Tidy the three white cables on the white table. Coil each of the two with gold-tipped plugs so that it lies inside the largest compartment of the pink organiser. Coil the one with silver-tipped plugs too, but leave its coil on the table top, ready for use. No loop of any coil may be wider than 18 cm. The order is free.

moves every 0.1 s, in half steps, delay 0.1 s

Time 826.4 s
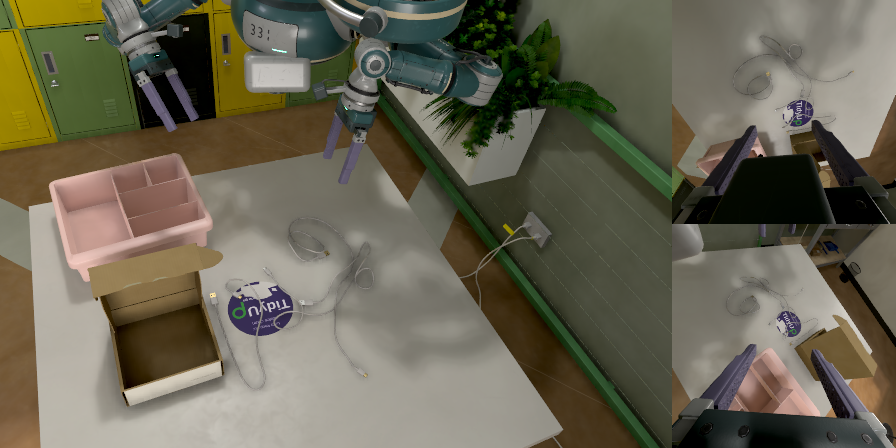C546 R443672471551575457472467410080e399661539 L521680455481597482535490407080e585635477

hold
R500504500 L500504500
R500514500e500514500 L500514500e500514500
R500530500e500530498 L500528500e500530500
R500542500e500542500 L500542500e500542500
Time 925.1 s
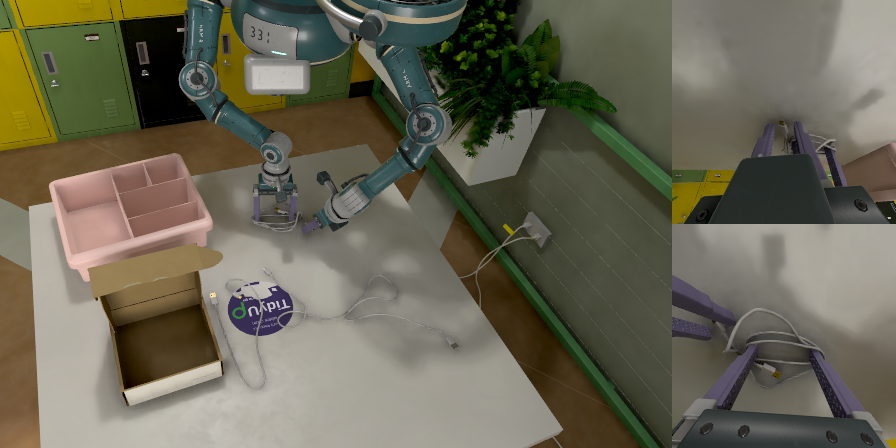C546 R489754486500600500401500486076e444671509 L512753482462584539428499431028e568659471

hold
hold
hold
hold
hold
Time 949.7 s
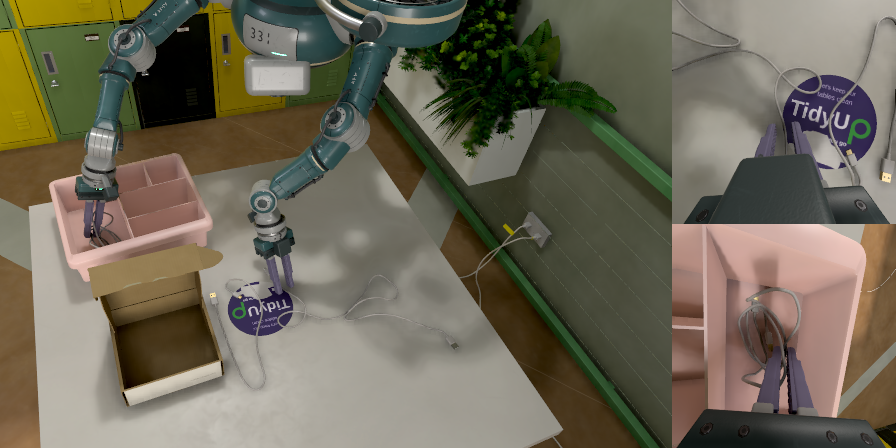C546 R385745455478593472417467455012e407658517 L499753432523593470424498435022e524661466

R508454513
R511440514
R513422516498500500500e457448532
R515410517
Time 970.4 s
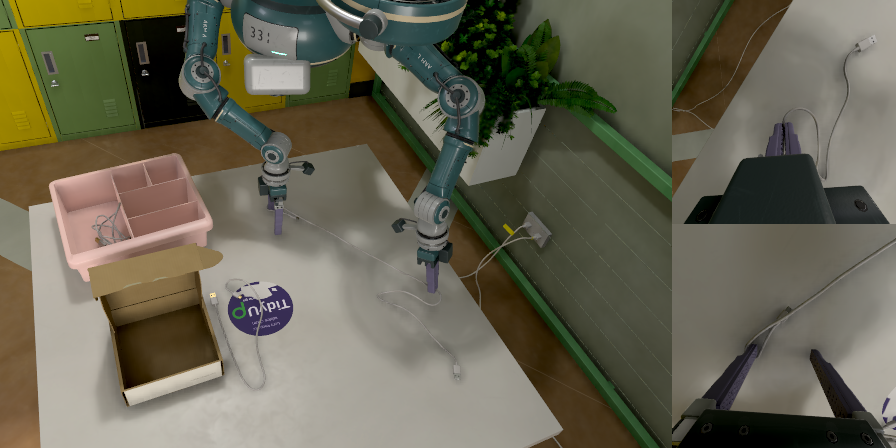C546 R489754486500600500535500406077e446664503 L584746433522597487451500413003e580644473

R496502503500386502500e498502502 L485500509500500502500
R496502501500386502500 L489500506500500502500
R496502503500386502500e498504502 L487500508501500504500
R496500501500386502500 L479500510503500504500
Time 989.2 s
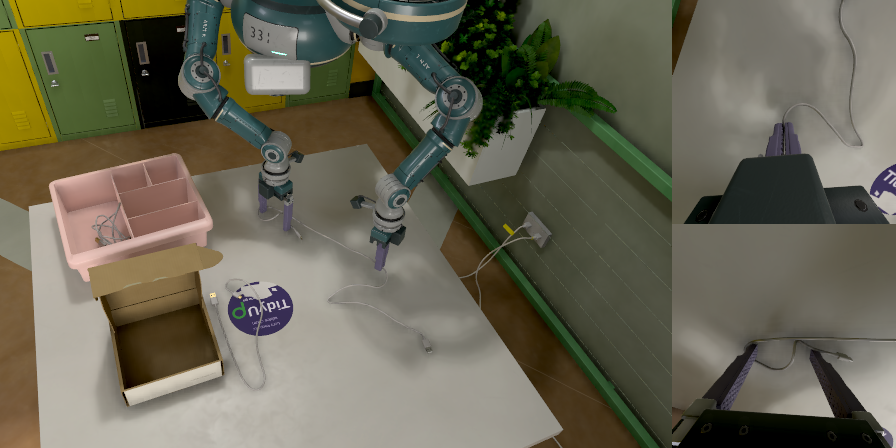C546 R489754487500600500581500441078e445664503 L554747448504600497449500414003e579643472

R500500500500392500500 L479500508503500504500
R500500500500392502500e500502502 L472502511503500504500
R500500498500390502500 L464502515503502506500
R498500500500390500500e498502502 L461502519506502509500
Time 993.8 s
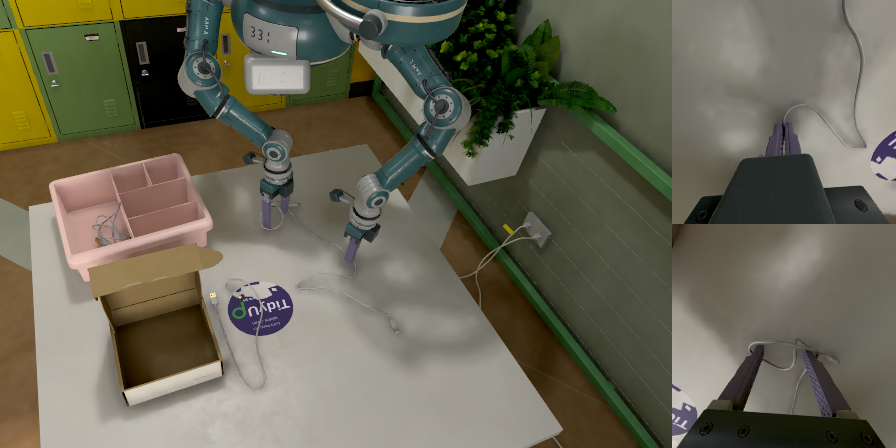C546 R490751486500600500558500582057e446661501 L537751456492600505447499415003e573648469

R500462500 L500500500
R500476500500500500503
hold
hold
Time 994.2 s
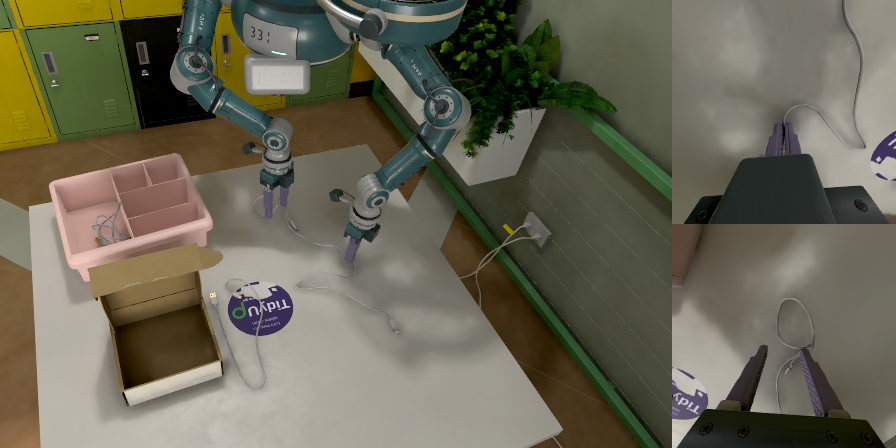C546 R490744486500600499558500582047e443657499 L537751456492600505447499415003e574648469

R500500500
hold
hold
R500500500500508500500
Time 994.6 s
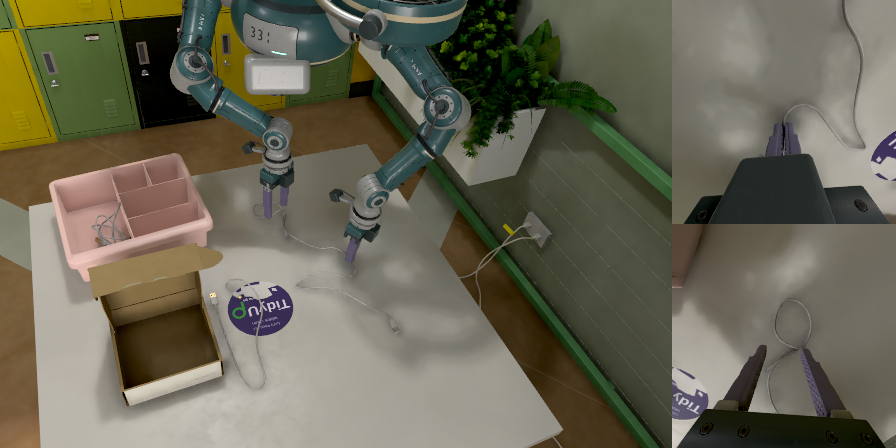C546 R490744486500600500558500582050e443657499 L537751456492600505447499415003e574648469

R496500503500544500500
R495500507500584500496
R494500509500604500500
R494500509500608500493
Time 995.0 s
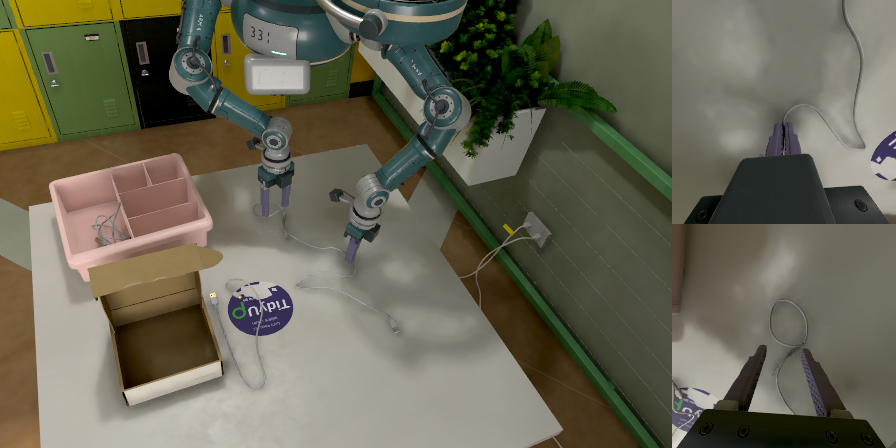C546 R489744487500600500580500560050e442659500 L537751456492600505447499415003e574648469

R492500510502608500500
R492500510500608500491
R494500509500608500500
R494502509500610500497e486530525
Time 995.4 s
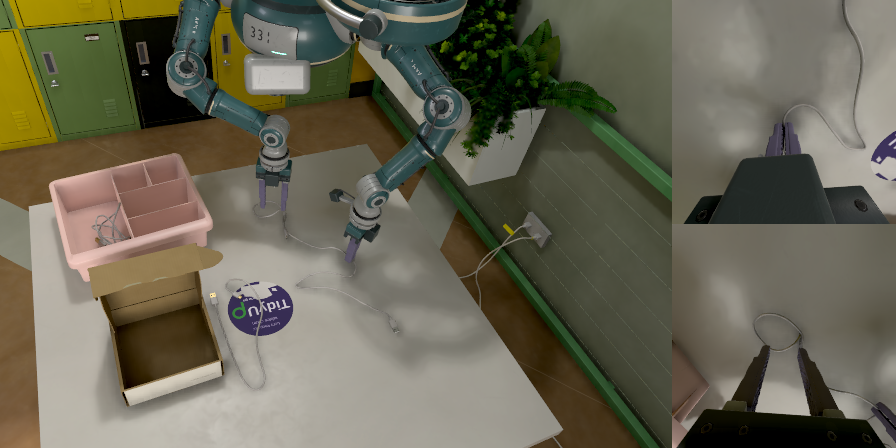C546 R488744488500600500600500494040e439663503 L537751456492600505447499415003e574648469

R494502509500608500500
R494500509500608500496
R494500509500608500500
R494500509498608500497
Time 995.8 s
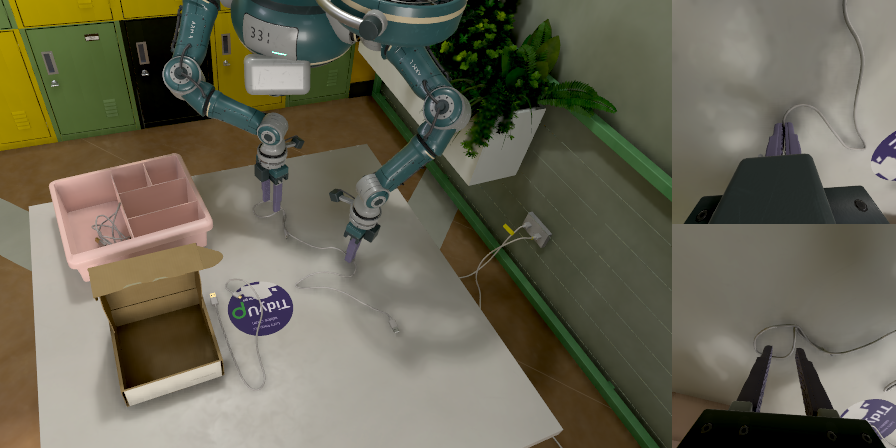C546 R486744491500600500557500418033e436669508 L537751456492600505447499415003e574648469

R492500510498608500500
R494500509500606500500
R493502507500608500500e501530536
R493500507500608500500e503530540
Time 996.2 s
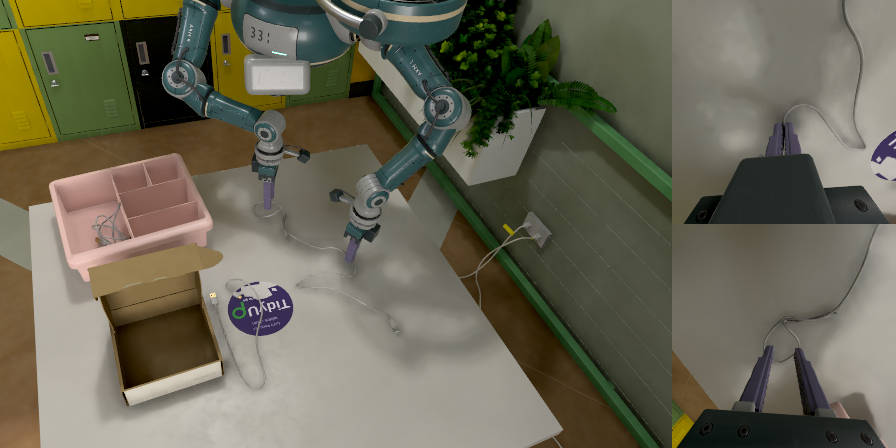C546 R485744493500600500481500402030e435674514 L537751456492600505447499415003e574648469

R492500512500608500500
R492500510500608500500e500516524
R497502505500608500500e500506512
R498502500498608502500e500500502 L500500500
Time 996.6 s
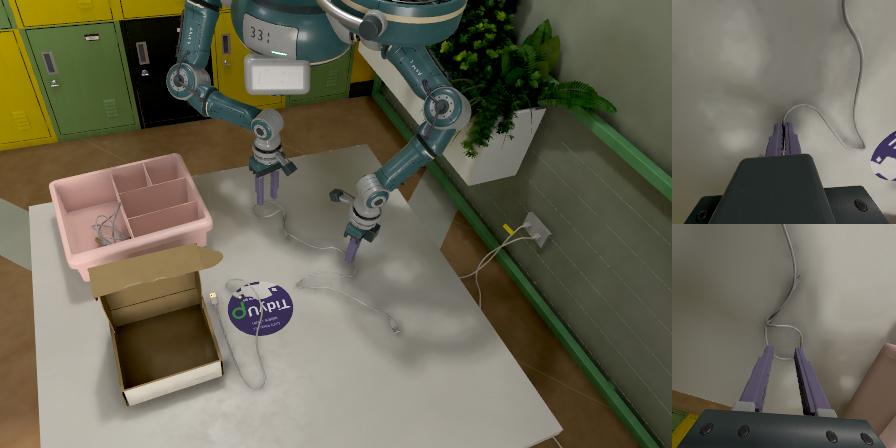C546 R483744495500600500417501445030e435679522 L537751456492600505447499415003e574648469

R500500500500608502500e502502502
R500502500500602500500e500502502
R500514500500564500500
R500526500500524500500
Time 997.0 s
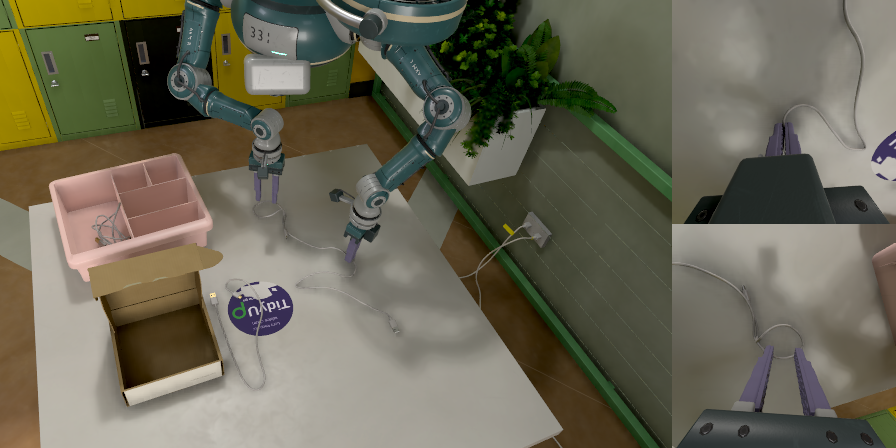C546 R483745495500600500402500520030e435680522 L537751456492600505447499415003e574648469

R502532500
R500534500
R500530500
R500522500498498500516
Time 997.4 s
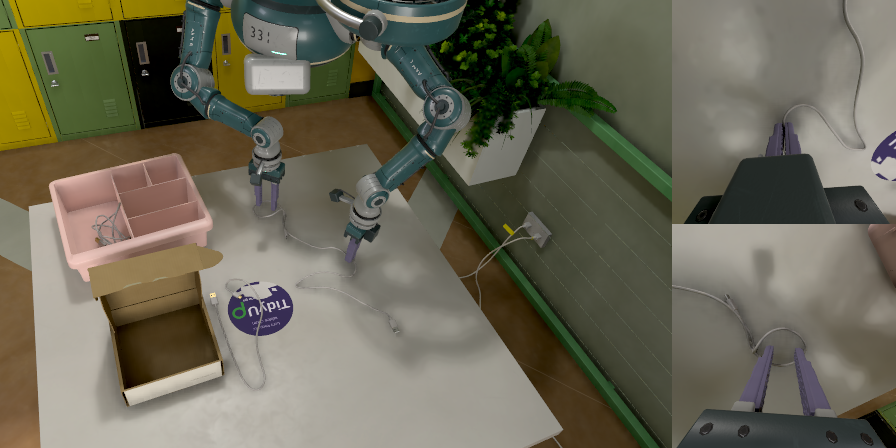C546 R483751495500600500405500530030e437681524 L537751456492600505447499415003e574648469

R502514500 L500496500498502498500
R504506499500500500532 L500492500497504494500
R506502499500496500500 L500488500497506494500
R506500497500492500537 L500488498497506494500
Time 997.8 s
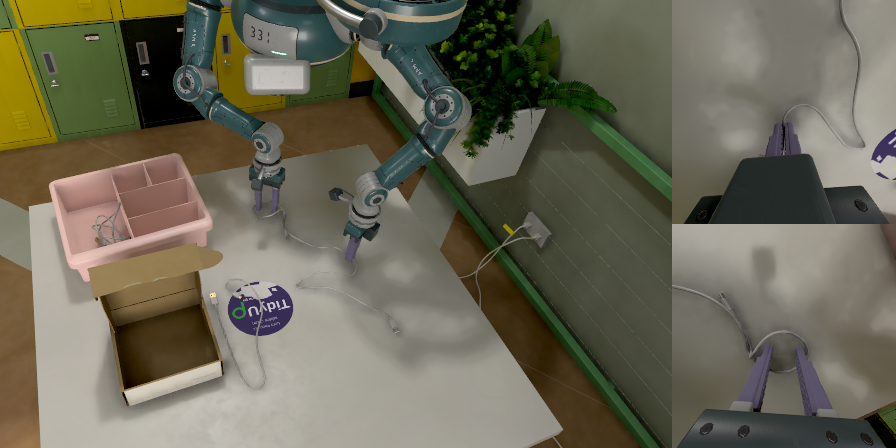C546 R483754495500600500405500530037e438681524 L537750456493600503446499416003e574648469

R507498495500484500500 L502490500497506494500
R509500494500474500500 L486492511500504500500
R505500493500450500500 L410500565519502527500e480514491
R503500493500426500500 L340508615536500550500e461534487
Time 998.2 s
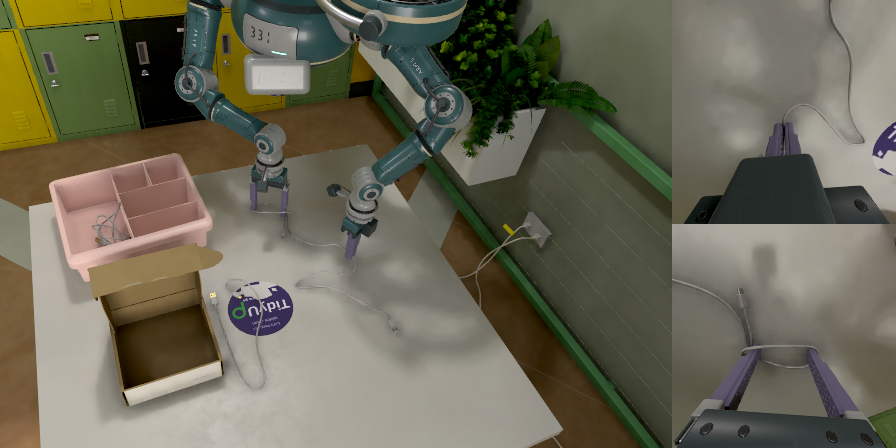C546 R485754494500600500402500518071e439680522 L536748457496600502442499418003e574647469

R501500494500412500500 L369506593530498543500
R505500493500408500500 L441502542517498525500
R506500491502408500500 L481500510511498514500
R504500491502414500500 L489500506508498511500
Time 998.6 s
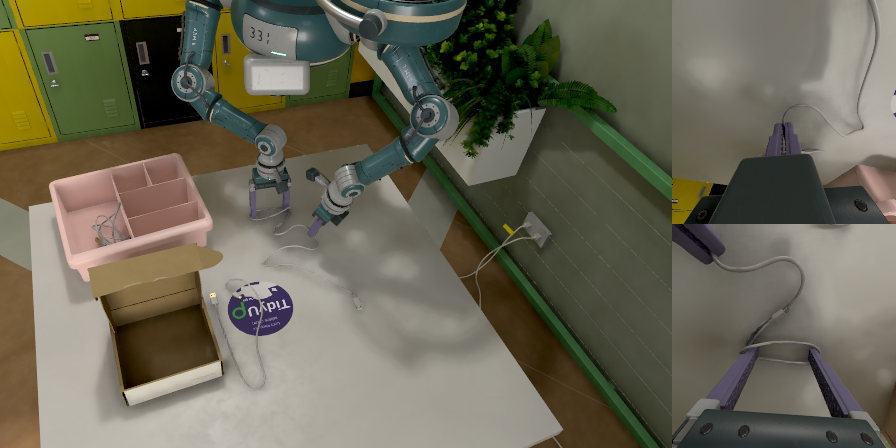C546 R486754492500600499409500459072e439677517 L513749473470593520443500418003e568652467

R501500496500446500500 L491500504503498508500
hold
hold
hold
